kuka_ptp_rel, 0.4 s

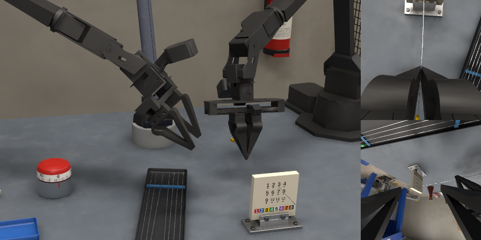R joints 60 6 112 -17 17 15, 328 -46 143, 44 58 -69, -84 54 -8, 66. L joints 66 16 101 -15 56 -115, 276 87 70, 25 -5 -97, -15 -99 1, 0. Camera 1204 -433 532, -86 36 -35, 37 93 2

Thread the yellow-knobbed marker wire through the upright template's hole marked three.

L: PTP_REL {A1 -6.16, A2 5.48, A3 -9.47, A4 2.30, A5 3.46, A6 -7.35}
